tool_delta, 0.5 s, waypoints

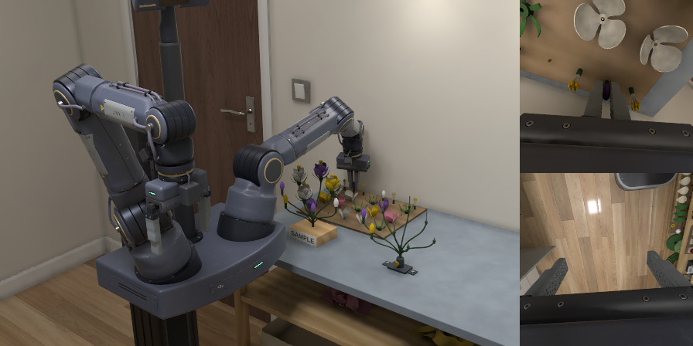R -170 557 1129, 0 100 0, 67 0 74, 110. L 304 934 2258, 5 99 13, -91 0 40, 10. Base. Camera 973, -1 36 93, 100 4 0

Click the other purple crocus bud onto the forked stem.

R500499500500500500500 L562493436500500500498 B500500500
